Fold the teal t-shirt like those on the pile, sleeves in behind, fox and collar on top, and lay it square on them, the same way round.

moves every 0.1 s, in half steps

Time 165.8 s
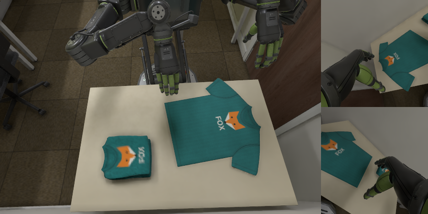C564 R504639345499600500518501402096t515488623i521606624m504606625r487607622l472604602e428617363 L574624360499600500482500598096t515512623i521394624m504394625r487393622l472396602e622624412

R498498502 L498498502
B503504496
B510515485
B519528473
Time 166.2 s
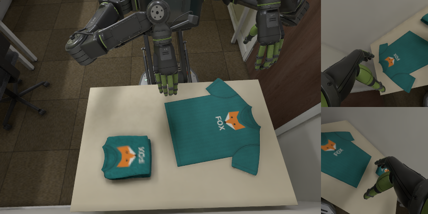C564 R503639344500600500515500401096t515488623i521606624m504606625r487607622l472604602e429617363 L574623357500600499485501599096t515512623i521394624m504394625r487393622l472396602e624624408

B525537465
B527539463
B523534468
B515523478
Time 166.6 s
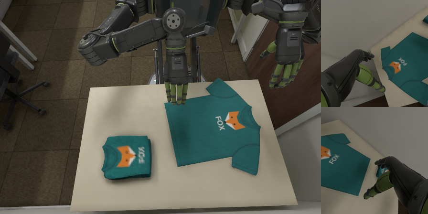C564 R512640335499600501505501400096t515488623i521606624m504606625r487607622l472604602e437617363 L584625340499600500495500600096t515512623i521394624m504394625r487393622l472396602e635624388

hold
hold
hold
hold
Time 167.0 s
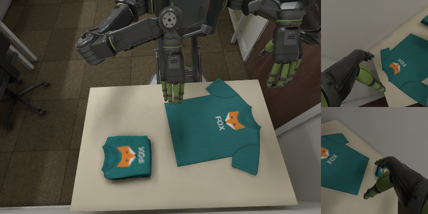C564 R509639336500600500504500400096t515488623i521606624m504606625r487607622l472604602e437617363 L581623341500600499496501600096t515512623i521394624m504394625r487393622l472396602e636624384

hold
hold
hold
hold
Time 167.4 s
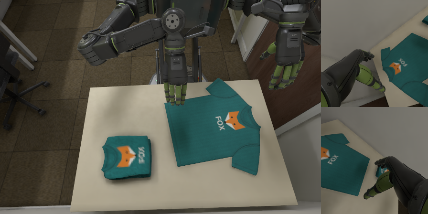C564 R511639335499600501504501400096t515488623i521606624m504606625r487607622l472604602e438617363 L583624340499600500496500600096t515512623i521394624m504394625r487393622l472396602e637624385

hold
hold
R498504502t500501500i500499500m500499500r500499500 L500506502t500499500i500501500m500501500r500501500
R498512502i500499500m500499500r500497500l500498501e488492506 L500516504i500501500m500501500r500504500l500502501e512500512
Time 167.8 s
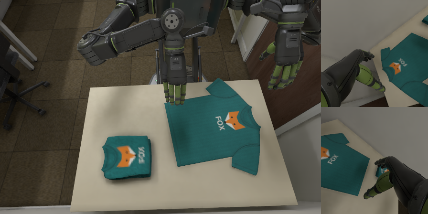C564 R510640335499600501504501400096t515489623i521605624m504606625r487606622l472604602e438617363 L582625340499600500496500600096t515511623i521395624m504394625r487394622l472396602e637625385

R496522502500498500500t500511503i500494502m500496501r500497500e482490509 L500530506500498500500t500489503i500506502m500504501e519498525
R494530502500496500500t500506501i500495501m500495500r500495500l500497502e478494511 L500542510500496500500t500494501i500505501m500505500r500505500l500503502e525502529
R492540502500496500500i500495501r500496500 L502554510500496500500i500505501r500504500e529504535
R490546500500496500500t500502499m500496499r500495500l500494503 L502562510500496500500t500498499m500504499r500505500l500506503e527508535
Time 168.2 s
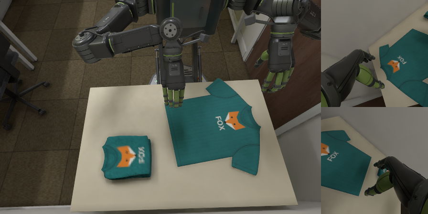C564 R509648335499600501507501400088t515496625i521596627m504601625r488600622l472601604e434617365 L583636342500600500493500600088t515504625i521404627m504399625r488400622l472399604e642625391

R490550500500496498500t500502500i500502499m500495500r500495500l500497501 L502566510500496500500t500498500i500498499m500505500r500505500l500503501
R490550502500496498500t500505500i500498498m500495500r500495500l500497501 L502568510500494500500t500495500i500502498m500505500r500505500l500503501
R492548502498496500500t500505500i500498498m500495500r500495500l500499501 L502566510t500495500i500502498m500505500r500505500l500501501
R492548500498496500500i500507498m500495500r500495500l501493503 L500564512500496500500i500493498m500505500r500505500l501507503
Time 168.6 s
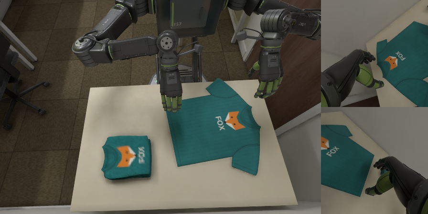C564 R507660335499600500510500401078t515501625i521593626m504595625r488594622l472597606e430623367 L583651344500600500490500599077t515499625i521407626m504405625r488406622l472403606e646630397

R492548502500496500500t500504500i500511499m500495500r500495500 L502564512500494500500t500496500i500489499m500505500r500505500
R490550502500494500500t500505500i500509499m500495500r500495500l500491502 L502566510t500495500i500491499m500505500r500505500l500509502
R490548500m500495500r500495500l500495501 L502566510500496498500m500505500r500505500l500505501
R490548500500496500500t500504500m500495500r500495500l500493501 L502566510498494500500t500496500m500505500r500505500l500507501
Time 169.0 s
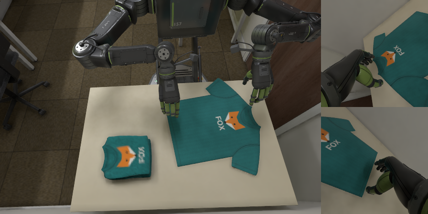C564 R506671335499600500514501401075t515506624i521604625m504588625r488588622l472587609e427629369 L584666346500600500486500599075t515494624i521396625m504412625r488413621l472413609e648636402

R490548502500496498500t500504500m500495500r500495500l500496500 L502566512498496500500t500496500m500505500r500505500l500504500
R492548502498496498500t500509500m500495500r500495500l500495500 L502564512500496498500t500491500m500505500r500505500l500505500
R492544500498496500500t500504500m500495500r500495500l500497500 L500558510500496500500t500496500m500505500r500505500l500503500
R494536500500496500500t500503500m500495500r500495500l500497500 L500550508500496500500t500497500m500505500r500505500l500503500
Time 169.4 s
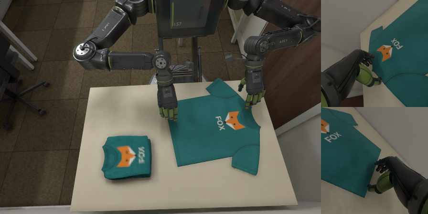C564 R504681335500600500517500401066t515512625i521604625m504582625r488581622l472581609e424635372 L584680348500600500483500599066t515488625i521396625m504418625r488419622l473419609e649642406

R496524502t500503500m500495500r500495500 L502534506t500497500m500505500r500504500
R496514502m500496500 L500520504m500504500r500503500e502500504
Rt500503500m500497500 L500508504t500497500
R498500502t500503500i500497501m500499500r500508500l500508500 Lt500497500i500503501r500492500l500492500
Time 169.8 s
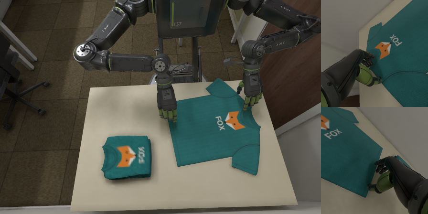C564 R504684335500600500518500402060t515515625i521604625m504577625r488578622l472580609e423637372 L584685348500600500482500598060t515485625i521396625m504423625r488422622l473420609e649643407

Rt501517497i500489503m500495499r500508500 Lt501483497i500511503m500505499r500493500
Rt500501500i500490500m499500500r500498500l500498500 Lt500499500i500510500m500501500r500502500l500502500
Ri500492499m500501500r500495500l500495500 Li500508499r500505500l500505500
Ri500496498 Lt499508501i500505498r500505500
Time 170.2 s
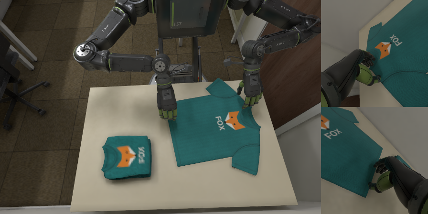C564 R503684335500600500518500402050t515519624i521592626m504577625r488579622l472581609e423637373 L584685348500600500482500598050t515481624i521408626m504424625r488421622l472419609e649643407

Ri500491499r500498500l500498500 L498496502i500509499m500499500r500502500l500502500
R498496502i500488500 L498494502i500512500
Ri500488500 Lt500499500i500508500
Rt501515497i500495500m500496499 Lt501482497i500506500m500504499
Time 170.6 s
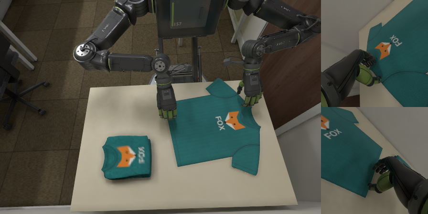C564 R503684335500600500517500402046t515517624i521579625m504577625r488578622l472579609e423637373 L584684348500600500482500598046t515482624i521420625m504424625r488422622l472421609e649643407

Rt500499500i500497500m500499500 Lt500501500i500504500m500499500
Rt500497500m500501500 Lt500504500m500499500
R500500502m500502501 L500500502
R500504502 L500506504
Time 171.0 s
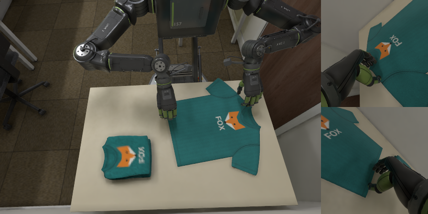C564 R503684335500600500518500402045t515518624i521577625m504577625r488578622l472579609e423637373 L584684348500600500482500598044t515482624i521423625m504423625r488422622l472421609e649643407

R500508502 L500510504
R500510502 L500510502
R500510502500498500500 L500508502
R500508502 L498508502
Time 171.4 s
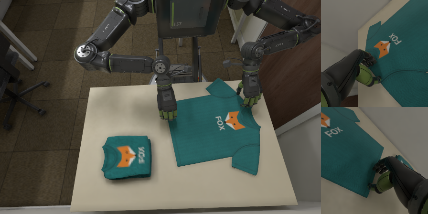C564 R504687335500600500518500402045t515517624i521577625m504577625r488578622l472579609e423638373 L584687348500600500482500598045t515483624i521423625m504423625r488422622l472421609e649644407

R500508502 L498508502
R500510502 L500508502
R500510502 L500510502
R500508502 L500510502
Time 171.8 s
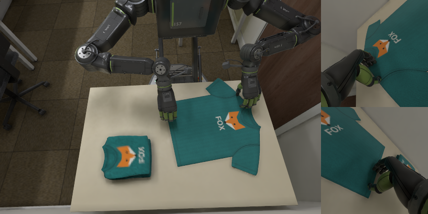C564 R504689335500600500518500402045t515517624i521577625m504577625r488578622l472579609e423639373 L584690348500600500482500598045t515483624i521423625m504423625r488422622l472421609e649645408

R502508502 L498508502
R502510502 L500508502
R500510502 L500510502
R500508502 L500508502
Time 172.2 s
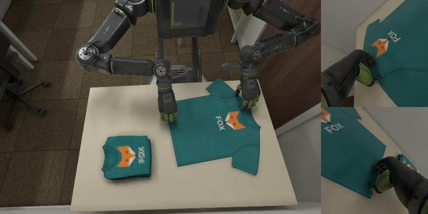C564 R504692335500600500518500402045t515517624i521577625m504577625r488578622l472579609e424640373 L584691348500600500482500598044t515483624i521423625m504424625r488422622l472421609e649646408

R500496502 L500498502
Lm500499501
hold
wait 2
Li501500500
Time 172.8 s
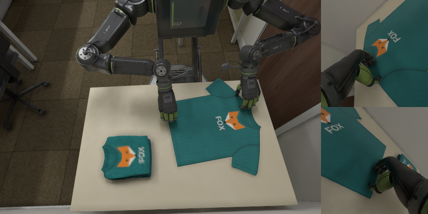C564 R504691335500600500518500402045t515517624i521577625m504577625r488578622l472579609e424640373 L584691348500600500482500598045t515483624i521423625m504423625r488422622l472421609e649646408

hold
R498502502 L500500502
R498504502 L498502502
R500504500 Lm499499500
R500506500 L500504502
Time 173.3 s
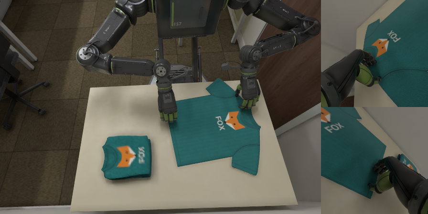C564 R504692335500600500518500402045t515517624i521577625m504577625r488578622l472579609e424641373 L584691348500600500482500598045t515483624i521423625m504423625r488422622l472421609e649646408

R498506502
R498506502
L500504502i499500500
Rr500496500l500496500 Lr500504500l500504500
Rt500512499i500494500m500497500r500494500l500494500 L500506502t501488499i500506500m500503500r500506500l500506500
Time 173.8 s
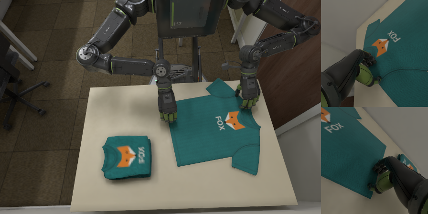C564 R504692335500600500518500402045t515517624i521577625m504576625r488577622l472578609e424641373 L584691348500600499482501598045t515483624i521423625m504423625r488423622l472421609e649646408

Rt501523495i500488498m500494498 Lt502476495i500512498m500506499
Rt502531492i500484497m500491498r500497500l500497500 Lt503467490i500518496m501509498r500503500
Ri500486497m500491499r500495500l500496500 Lt502476492i500515497m500509498r500504500l500504500
Rt501507498i500493499r500494500l500495500 Lt500493498i500508499m500506500r500506500l500506500
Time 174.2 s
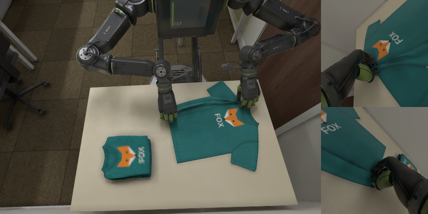C564 R504693335500600500518500402005t517545618i521563623m504567623r488571622l472573609e424641373 L585692348500600500482500598003t518453617i521438622m504432623r488429622l472427609e649646409

Rt499495503i500498501m500497501r500493500l500493500 Lt499506504i500501501r500507500l500507500
R498504502t499492504i500500501r500494500l500494500 Lt499509504i500500501m500501501r500506500l500506500
R500506502t499491504i500501501m500500501l500495500 L498504502t499509504m500501501r500505500l500505500
Rt499493503m500500501r500496500l500496500 Lt499507503i500499501r500504500
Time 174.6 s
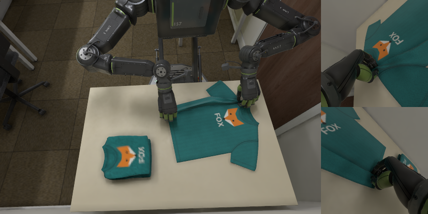C564 R504693334500600500518499402007t516541620i521561624m504564624r488563622l472565609e424641373 L584692348500600499482501598008t516461621i521439623m504436624r488437622l472435609e649646408

R498506504t499493503i500502501 Lt499506502i500498501m500500501
Rt499492503i500503501m500501501r500501500l500501500 Lt499506502i500496501m500498501r500499500l500499500
Rt499488503i500506501m500504501r500506500l500506500 Lt499510502i500494501m500496501r500494500l500495500
Rt499487502i500507501m500505501r500509500l500509500 Lt499511502i500492501m500495501r500491500l500492500
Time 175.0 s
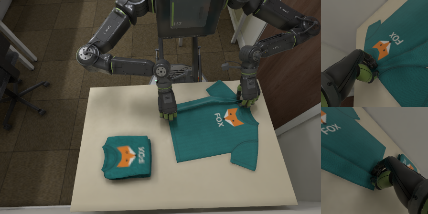C564 R504692335500600500518500402012t516537622i521563624m504564624r488563622l472565610e424641373 L584692348500600499482501598014t516465623i521438624m504435624r488437622l472435609e649646408

R498506502t499486502i500507501m500505501 Lt499511502m500495501
Rt499487502i501506501m500505501 L500506502t500510501i500494501m500496501
Rt500490501i501505501 Lt500509501i500495501m500496501
Rt500492501m499504501 L500506502t500509501
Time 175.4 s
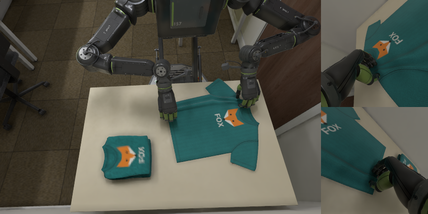C564 R504692335500600500518500402029t515525624i521569625m504569625r488570622l472572609e424641373 L584691348500600500482500598028t515474623i521432625m504432625r488430622l472429609e649646408

Rt500497501i500501500m500502501r500496500l501496500 L500504502t500502501i500500501m500500501r500502500l500502500
R498506502t501513498i500494499m500498500r500495500l501495500 Lt501488498i500504500m500502500r500505500l500504500
Rt503529491i499486496m500493498 Lt503471491i500513497m500507498
Rt505541482i499479493m500489496 Lt505460482i500520493m500511496r500504500l501504500
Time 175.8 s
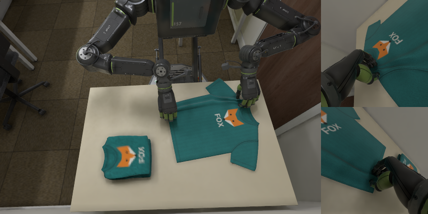C564 R504692335500600500518500402016t516535622i521564624m504567624r488565622l473567610e424641373 L584691348500600500482500598015t516464622i521436624m504434624r488434622l472432609e649646408

Rt504532483i499481493m500490496r500497500l500498500 Lt504470486i499517494m500510497r500504500l501504500
Rt503519490i500486495m500493498r500497500l500497500 L500502502t502484493i499512496r500504500l500504500
Rt502516493i500487496m500495499r500497500l500496500 L500504502t501489496i499511497m500505499r500503500l500503500
R500504500t501512495i500489497m500496500r500497500 Lt501493498i500510498r500503500l500503500
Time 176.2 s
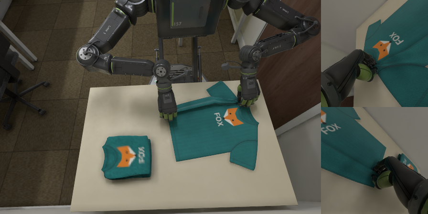C564 R504693335500600500518500402000t517546619i521561623m504562623r488562622l473564610e424641373 L584692349500600500482500598000t516452618i520439624m504438624r488439622l472437609e649646408

R500506500t500507498i499491498m500497500r500497500l500497500 Lt500499501i500507499m500504500r500503500l500503500
Rt500501500i499494499m500498500r500497500l500497500 Lt500502502i500505499m500503500r500503500l500503500
Rt499500501m500498500r500497500 Lt500503502i500504499r500503500l500503500
Rt499499501i500496499l500498500 Lt500505502i500502500m500501500r500501500l500501500
Rt500502500i500495499 Lt499510503i501497501m500498501
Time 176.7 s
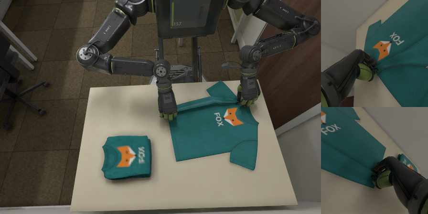C564 R504693335500600499518499402002t516543621i521559624m504560624r488558622l473560610e424641373 L584692348500600499482501598001t516457621i520441624m504441624r488443622l472441609e649646409

Rt501514494i500490497m501496499 Lt499501501i500501500m500500501r500501500l500501500
Rt502520490i499487495m501494498 Lt500491497i500505498m500502499
Rt502519491r500499500l500499500 Lt501484494i500508498m500504499
R500506502t503523488i499484494m500493498 Lt502482492i500509497m501505498
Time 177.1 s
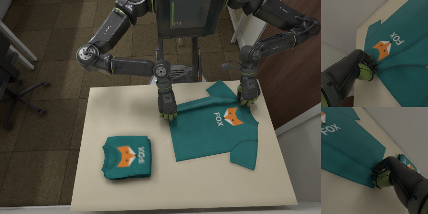C564 R504692335500600499518499402000t516544621i520559624m505559624r488557622l473559610e424641373 L585692348500600499482501598001t516458622i521442624m504441624r488444622l472442609e649646409

R498506502t504529482i499480491m500491496 Lt504472485i499515494m501508497
Rt505531481i500478491m500490496r500499500l500499500 Lt505469482i499518492m501510496r500501500l500501500
Rr500498500 L498504502t505467480i499520491
Rt507531481m501490496l500499500 Lt505467479m500511495r500501500l500501500
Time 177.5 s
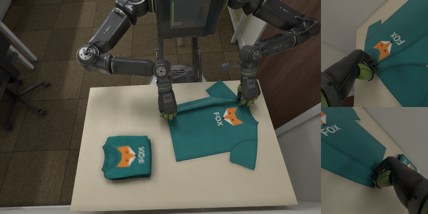C564 R504692335500600500519499402000t514545621i516560624m504558624r488556622l472558610e424641373 L585691349500600499482501598000t517455622i522442624m505442624r488444622l472442609e649646409

Rt507532480i504476490m501490496r500498500l500498500 L498506500t504467479i497521491m500511495r500502500l500501500
Lm500511495l500502500
R498506500m500489496 Lt504468480
Rt505532480i500475489r500499500l500499500 Li494521490m501510496r500501500
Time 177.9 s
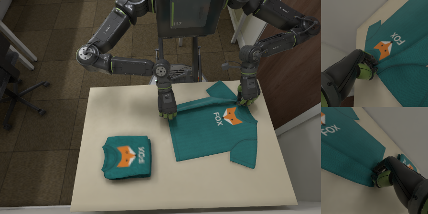C564 R504692335500600499518499402000t517545621i521560625m504556624r488554622l472556610e424641373 L584691348500600499482501598000t517452620i526443625m504445623r488446622l472444609e649646408

R500506502t504533480 Lt504469480r500501500l500501500
Rt504533479m501490495r500499500l500499500 L500506502i495523490m501510496
Rt504534479i499474488r500499500l500498500 Li499524489r500501500
Rr500499500
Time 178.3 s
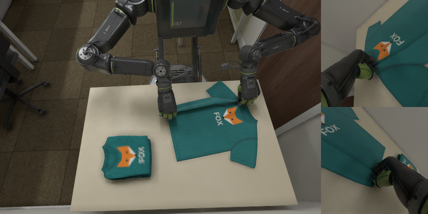C564 R504692335500600499518499402000t517545621i521560625m503555624r488553622l472555610e424641373 L584691348500600499482501598000t514451620i522442625m504444624r488447622l472445609e649646408

Lt507469480m501511495l501501500
Rr500499500
Rt504534478i498473488m502489495
R500502502 L500500502r500501500
R500494502500500500500i498473488 L500494502
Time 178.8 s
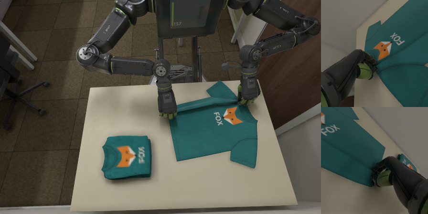C564 R504692335500600500518500402000t517547621i523559626m505555624r488552622l472554610e424641373 L584691349500600500482500598000t515451621i523442625m504444625r488448622l473446609e649646408

R500480502r500499500l500499500 L500480500500500500500t506469479
R500466504498502500500 L500464500498500500500
R500454506 L500452502496502500500
R500448506498502500500 L500448504
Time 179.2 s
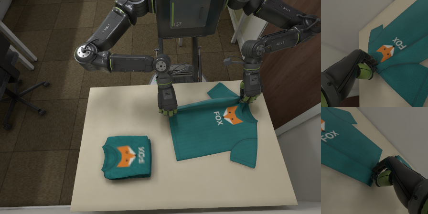C564 R504684335500600499517499402000t517547621i522559626m505555624r488551622l472553610e424638373 L585683349500600498483502598000t515451621i523442625m504444625r488449622l473446609e649644408

R500446506496502500500 L500448502498500498500
R502448506 L500448502498502498500
R502448508498500500500 L500448502496502500500
R502448508498500500500 L502448502
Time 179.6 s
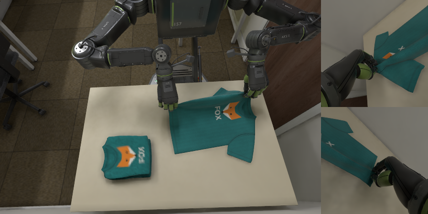C564 R505673336500600496516496401000t517547621i522559626m505555624r488551622l472553610e424633371 L585672349501600496484504599000t515451621i523442625m504444625r488449622l473446609e650640407

R500448508496502500500 L502448502498502500500
R500448508 L502448502498502500500
R502448508498502500500 L502448502
R502448510498502500500 L500446502496502500500
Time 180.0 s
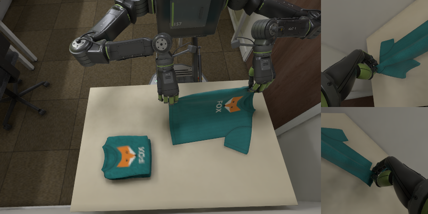C564 R505662338501600494515494401000t517547621i522559626m505555624r488551622l472553610e425627370 L586661349501600495485505599000t515451621i523442625m504444625r488449622l473446609e650636405

R502448510496502500500 L502448502494502500500e502472498
R500448510494502500500 L502448504496502498500e504474496
R502448510494502500500 L502448506496502498500
R502450510494502500500 L502448506494502500500
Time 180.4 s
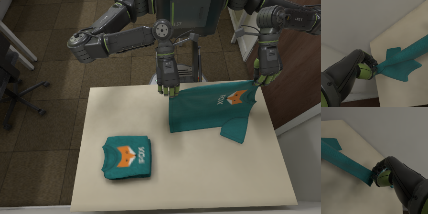C564 R506651339501599490513490401000t517547621i522559626m505555624r488551622l472553610e426621369 L586650349502600491486509599000t515451621i523442625m504444625r488449622l473446609e650631404

R502448512494502498500 L502448506494502500500
R502448514496502498500 L502448506494502500500
R502448514496502500500 L502448508494502500500
R502450512494502500500 L502448508494502500500
